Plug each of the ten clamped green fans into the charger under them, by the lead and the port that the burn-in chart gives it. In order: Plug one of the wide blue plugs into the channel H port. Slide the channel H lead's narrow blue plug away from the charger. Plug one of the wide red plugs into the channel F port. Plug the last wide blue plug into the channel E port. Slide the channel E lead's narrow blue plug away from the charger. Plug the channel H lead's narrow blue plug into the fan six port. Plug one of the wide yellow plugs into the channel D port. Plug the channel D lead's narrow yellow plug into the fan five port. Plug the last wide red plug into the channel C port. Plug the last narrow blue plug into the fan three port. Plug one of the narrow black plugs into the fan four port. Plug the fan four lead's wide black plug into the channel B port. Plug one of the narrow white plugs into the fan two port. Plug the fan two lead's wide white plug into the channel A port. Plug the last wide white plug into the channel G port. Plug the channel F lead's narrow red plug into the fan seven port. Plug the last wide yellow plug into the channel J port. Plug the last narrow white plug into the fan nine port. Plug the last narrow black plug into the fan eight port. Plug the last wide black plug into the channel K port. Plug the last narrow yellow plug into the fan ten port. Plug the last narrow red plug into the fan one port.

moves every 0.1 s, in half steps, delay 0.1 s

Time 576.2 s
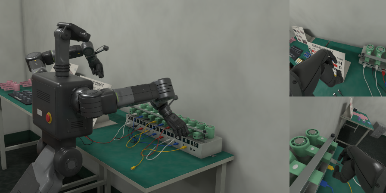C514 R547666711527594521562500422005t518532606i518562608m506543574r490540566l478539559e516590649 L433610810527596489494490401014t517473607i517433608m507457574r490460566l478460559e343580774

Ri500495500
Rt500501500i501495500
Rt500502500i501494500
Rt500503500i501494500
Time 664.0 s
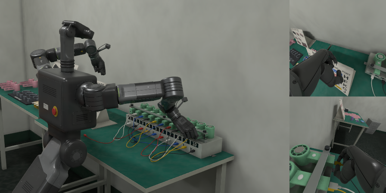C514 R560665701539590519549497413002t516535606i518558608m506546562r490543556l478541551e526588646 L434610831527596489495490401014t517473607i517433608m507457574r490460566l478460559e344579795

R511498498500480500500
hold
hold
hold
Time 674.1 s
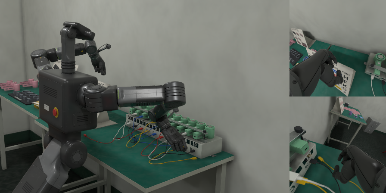C514 R543677686530594518551500414008t518531606i518563608m507544575r490540566l478540559e527592636 L434610832527596489495490401014t517473607i517433608m507457574r490460566l478460559e344579795

R496520499
hold
hold
hold
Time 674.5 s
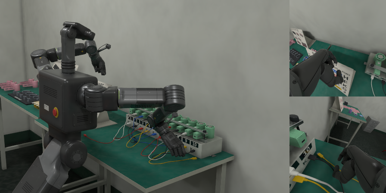C514 R542683687530594518551500414008t518531606i518563608m507544575r490540566l478540559e527595638 L434610832527596489495490401014t517473607i517433608m507457574r490460566l478460559e344579795

hold
R489494492500496500500
R476490485500490500500
R458488475500484502500
R444490473500480502500
R436496473500478500500e501490486
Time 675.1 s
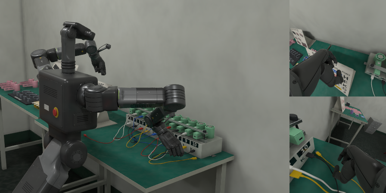C514 R538681685528594519555500417008t518531606i518563608m507544575r490540566l478540559e527594636 L434610832527596489495490401014t517473607i517433608m507457574r490460566l478460559e344579795

R437502477500480500500
R448504484500484500500
R462504488500490500500
R477502491500494500500
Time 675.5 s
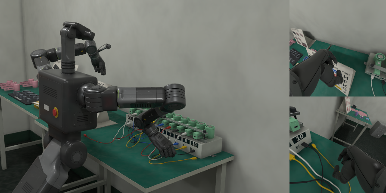C514 R525681680526594523567500426008t518531606i518563608m507544575r490540566l478540559e527594634 L434610832527596489495490401014t517473607i517433608m507457574r490460566l478460559e344579795

hold
hold
hold
hold
R504510501
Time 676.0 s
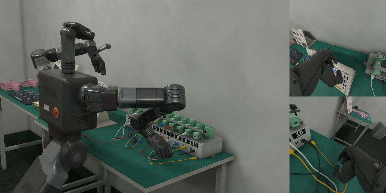C514 R523682680525594523568500427008t518531606i518563608m507544575r490540566l478540559e527594634 L434610832527596489495490401014t517473607i517433608m507457574r490460566l478460559e344579795

R506522501500502500500
R508534502500504500500
R509538504500506500500
R507534504
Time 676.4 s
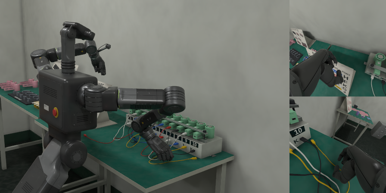C514 R525686680526594523567500425008t518531606i518563608m507544575r490540566l478540559e527597635 L434610832527596489495490401014t517473607i517433608m507457574r490460566l478460559e344579795

R504526501e498526500
R502516498e498524489 Le502506502
R500512498e498524487
R500506498
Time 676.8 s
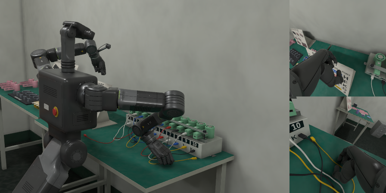C514 R525691681526594522566500425008t518531606i518563608m507544575r490540566l478540559e527602636 L434610832527596489495490401014t517473607i517433608m507457574r490460566l478460559e344578795

Rt500500501
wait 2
Rt500504501i501495501
Ri501495500
Rt500504500
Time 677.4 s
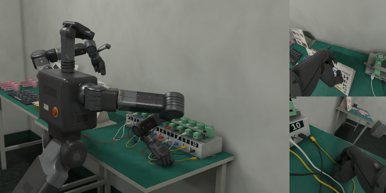C514 R525691681526594522566500425007t518531606i518563608m507544575r490540566l478540559e527603635 L434610832527596489495490401014t517473607i517433608m507457574r490460566l478460559e344579795

Ri500495500
Rt499502500i500495500
hold
Rt499502500i500495500
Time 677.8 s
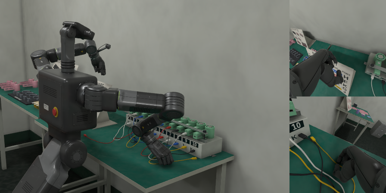C514 R525691681526594522566500425000t518535606i519556608m507544575r490540566l478540559e527603635 L434610832527596489495490401014t517473607i517433608m507457574r490460566l478460559e344579795

Rt500503500
Ri500497500
Rt499503500
Rt499503500
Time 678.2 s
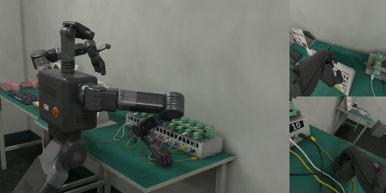C514 R525691681526594522566500425000t518538606i519552607m507544574r490540566l478540559e527603635 L434610832527596489495490401014t517473607i517433608m507457574r490460566l478460559e344579795

Rt500503501i501496500
Rt500504500i501496499
Rt500504500
Rt500501499i500498499
Rt500504498i500495497m500500498r500500498l501500499
Rt500507496i501493495m500500497r500500497l501500497
Rm500500497
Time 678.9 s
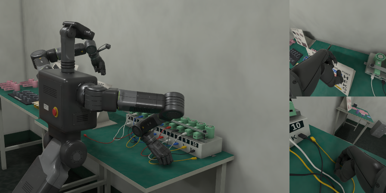C514 R525691681526594522566500425000t518539606i519551608m507544574r490540565l479540559e527603635 L434610832527596489495490401014t517473607i517433608m507457574r490460566l478460559e344579795

Rm500500497r500500497
Rm500500497r500500497l500500498
Rm500500497l500500498
Rm500500497r500500497l500501498
Rm500500497l500501498
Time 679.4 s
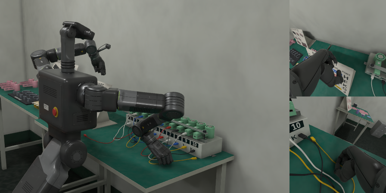C514 R525691681526594522566500425000t518539606i519551608m507544569r490540561l479540555e527603635 L434610832527596489495490401014t517473607i517433608m507457574r490460566l478460559e344579795

Rm500500497r500501497l500501498
R498502491m500500497l500501498
R497498485m500500497l500501498
R494496470r499501498
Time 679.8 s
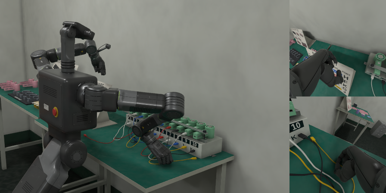C514 R525691680526594522566500425000t518539606i519551608m507544565r490541558l478541552e527603635 L434610832527596489495490401014t517473607i517433608m507457574r490460566l478460559e344579795

R490494457500498500500m500501498
R486494446t500505497i501495497r499501499
R485496440502496500500t500503498i501497498m500501500r500501500
R484498438m500500502r500501501l500500501e492504435
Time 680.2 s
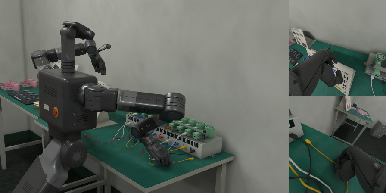C514 R523690672526594523566500425000t518539606i519551608m507545563r490542556l478542551e527602629 L434610832527596489495490401014t517473607i517433608m507457574r490460566l478460559e344579795

R484498438500496500500e490508427
R483498440r500500502l501499501e486514428
R485500440500496500500m500499501l501499501e482510425
R488502449e479514431
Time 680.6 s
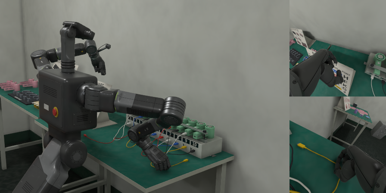C514 R520690659525594524569500427000t518539606i520551608m507545565r490542558l479541553e524604612 L434610831527596489495490401014t517473607i517433608m507457574r490460566l478460559e344579795

R490504459500498500500e479516441
R493504472e482518458
R498504481e489508471
Re494506487
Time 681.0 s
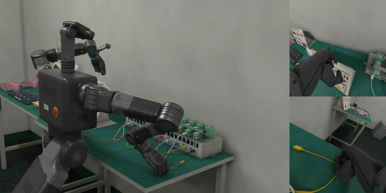C514 R518691653525594524569500428000t518539606i520551608m507544565r490542559l479541553e521606604 L434610831527596489495490401014t517473607i517433608m507457574r490460566l478460559e344579795

Rm500500501
hold
R500500498
hold
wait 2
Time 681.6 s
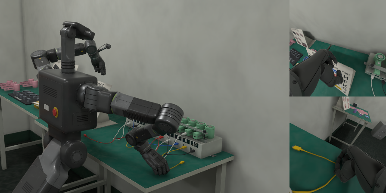C514 R518691653525594524569500428000t518539606i520551608m507544566r490542559l479541553e520607603 L434610831527596489495490401014t517473607i517433608m507457574r490460566l478460559e344580795

hold
R500502500
hold
Ri500496498
Rt500504498m500500499
Rt500505498i501495497m500501498r500500499l500501499
Rt500506498i501494497r500501498
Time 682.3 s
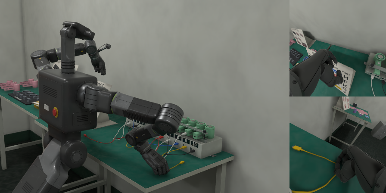C514 R518691653525594524569500428000t518539606i519551608m507544566r490542559l479541553e520607603 L434610831527596489495490401014t517473607i517433608m507457574r490460566l478460559e344580795

Rt500507497m500501498l500501498
Ri501493496r500501498
Rt500505497i501495496r499500500l501500500
Rt500499499i500502499m500499504r500498503l500500502
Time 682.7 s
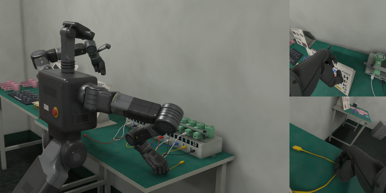C514 R518691653525594524569500428000t518539606i520551608m507545564r490543557l478542551e520607603 L434610831527596489495490401014t517473607i517433608m507457574r490460566l478460559e344580795

Rt499492501i498510500m500498508r500498507l501497505
Rt499489501i498514500m499500507r500498508l500498504
Rt499488502i497514501m499500506l500499503
Rt499490502i498511501m500500504r500499503l500500502
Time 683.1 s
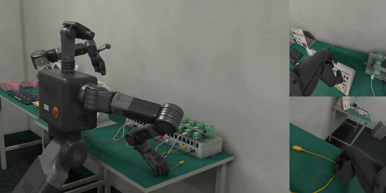C514 R518691653525594524569500428001t518535605i519559607m507544570r490541562l479540555e520607603 L434610831527596489495490401014t517473607i517433608m507457574r490460566l478460559e344580795

Rt499492501r500500502
Rt499494501i499504500l500500502
Rt499500500i500499500l501500502
Rt500505499i501494499m500500498r500500498l501500500
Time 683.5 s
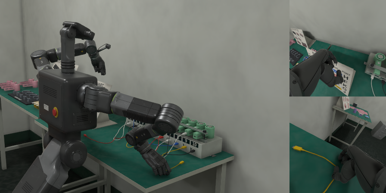C514 R518691653525594524569500428014t518527606i517569607m507544574r490540566l478540557e520607603 L434610831527596489495490401014t517473607i517433608m507457574r490460566l478460559e344580795

Rt500508498i501491498m500500497r500500497l501501498
Rm500500497
Rt500506499m500500497r500500497l500500498
Rt499497502i499504502m500500502r500500502l500500502
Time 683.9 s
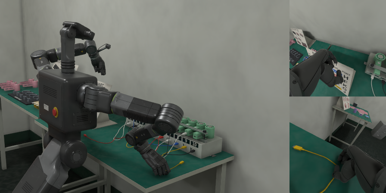C514 R518691653524594524569500428006t518531605i518561606m507544571r490540564l479540556e520607603 L434610831527596489495490401014t517473607i517433608m507457574r490460566l478460559e344580795

Rt499495502r500500502l500500502
Rt499493502m500500502l500500502
R500494500t499494502m499500502r500500501l500499501
R502486500t500495502i500502501
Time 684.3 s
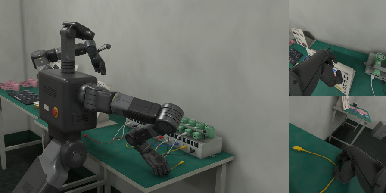C514 R518691653525594524569500428008t518530605i518564607m507543573r490540565l479540558e520607603 L434610831527596489495490401014t517473607i517433608m507457574r490460566l478460559e344580795

R507472505m500500501l500499501
R514462513500498498500t500501500
R525464527t500502499
R537474538503496496500
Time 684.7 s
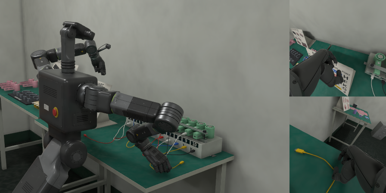C514 R520687654525594524569500428014t517526607i518566608m506543574r490540566l478539559e520605601 L434610831527596489495490401014t517473607i517433608m507457574r490460566l478460559e344580795

R550484548i500499500
R553488553503496496500t500501500
R554490556503496496500
R552490555505496497500e513486535
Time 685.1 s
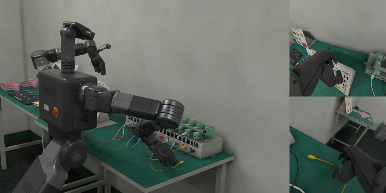C514 R528683662526593526571500429011t517528606i518565608m506543574r490540566l478539559e522603605 L434610831527596489495490401014t517473607i517433608m507457574r490460566l478460559e344580795

R552490555505496497500
R551490553505496497500
R543492543
R533494531502498498500
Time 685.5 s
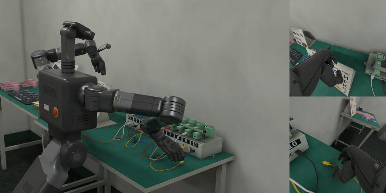C514 R538681673527592529573500431011t517528607i518565608m506543574r490540566l478539559e524601612 L434610831527596489495490401014t517473607i517433608m507457574r490460566l478460559e344580795

R517496518
hold
hold
R500498498
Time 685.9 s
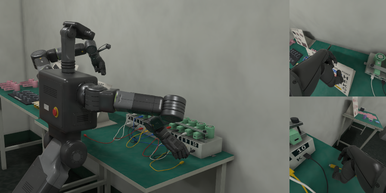C514 R542681678527591530573500432011t517528607i518565608m506543574r490540566l478539559e525601615 L434610831527596489495490401014t517473607i517433608m507457574r490460566l478460559e344580795

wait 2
R500510500500496500500
R502524500500494500500
R502538500500492500500
R504540501500490498500
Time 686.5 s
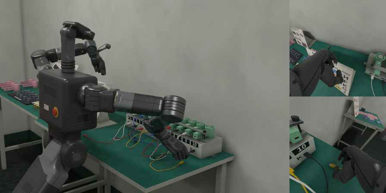C514 R543683678527591530575500434011t517528607i518565608m506543574r490540566l478539559e525601615 L434610831527596489495490401014t517473607i517433608m507457574r490460566l478460559e344580795

R502536500
R502526500
R500518500500498500500
R500512498
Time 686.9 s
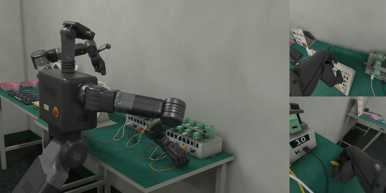C514 R543690679526591532578499437011t517528607i518565608m506543574r490540566l478539559e525605616 L434610831527596489495490401014t517473607i517433608m507457574r490460566l478460559e344580795

hold
hold
hold
Rt500502500i500497500
Rt500504500i501495500
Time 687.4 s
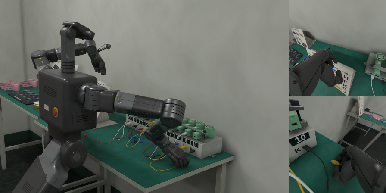C514 R543691679526591532578499438011t518528606i518565608m506543574r490540566l478539559e525605616 L434610831527596489495490401014t517473607i517433608m507457574r490460566l478460559e344580795

hold
Rt499504500i500495500
Ri500495500
Rt499502500i500495500
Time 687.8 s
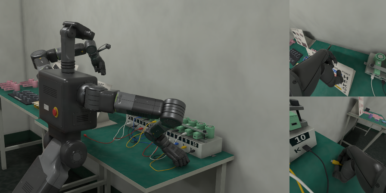C514 R543691679526591532578499438004t518532606i518559608m506543574r490540566l478539559e525605616 L434610831527596489495490401014t517473607i517433608m507457574r490460566l478460559e344580795

Rt499500500i500499500
Rt500501499i500498498l501500500
Rt501504498i501496497m500500497r500500497l501501498
Rt501506497i501494496
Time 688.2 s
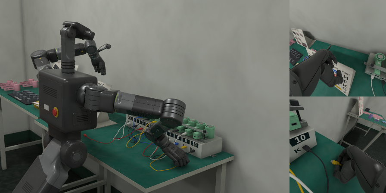C514 R543691679526591532578499438002t518533606i518558608m507543574r490540566l479539559e525605616 L434610831527596489495490401014t517473607i517433608m507457574r490460566l478460559e344580795

Rt500505498i501494497m500500497r500500497l501500497
Rt500506498i501493497m500500497r500500497l501500498
Rm500500497l500500498
Rm500500497r500500497l500500498
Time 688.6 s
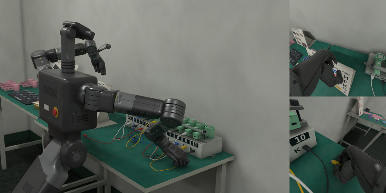C514 R543691679526591532578499438001t518534606i518557607m507544570r490540562l479540556e525605617 L434610831527596489495490401014t517473607i517433608m507457574r490460566l478460559e344580795

Rt500506497m500500497r500500497l500500498
hold
R500500498m500500497r500501497l500501498
R500496498
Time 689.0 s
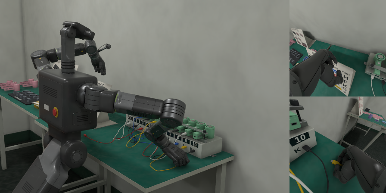C514 R543691679526591532578499438001t518534606i518557608m507544566r490540559l479540553e525605617 L434610831527596489495490401014t517473607i517433608m507457574r490460566l478460559e344580795

R500488498
R500478498t500505498i501494497m500501498r500501499l500501499
R500468500t500502499i501496498l500501499
R500458500m500501500r500502500
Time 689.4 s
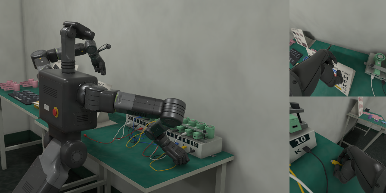C514 R543689678526591531578499437002t518534606i518557608m507544564r490541557l478541552e525605616 L434610831527596489495490401014t517473607i517433608m507457574r490460566l478460559e344580795

R500456500l500500501e500472490
R500460498m500500502r500500501e498478487
R500472498e499482494
Re499494496
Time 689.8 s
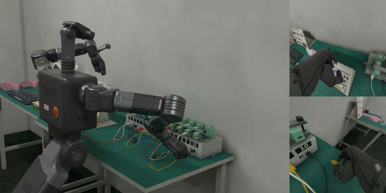C514 R543681678526591532578499438002t518534606i519557608m507545565r490542558l478541552e525600613 L434610831527596489495490401014t517473607i517433608m507457574r490460566l478460559e344580795

hold
hold
hold
R500480500
R500460502
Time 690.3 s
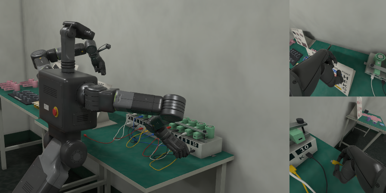C514 R543680678526591531578499438002t518534606i519557608m507545565r490542558l478541552e525599613 L434610831527596489495490401014t517473607i517433608m507457574r490460566l478460559e344579795

R506434513502506498500
R515428527502514498500
R527434550503522496500
R536456566501526494500
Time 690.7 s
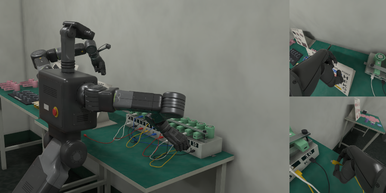C514 R544670681528591532576500434002t518534606i519557608m507545565r490542558l478541552e525596613 L434610831527596489495490401014t517473607i517433608m507457574r490460566l478460559e344579795

R537476569501526494500
R533490560501520496500r499500501l501499501
R531498541501514496500i501495498r499500500l501500500
R527502528i501496498m500500499r500501499e502500541
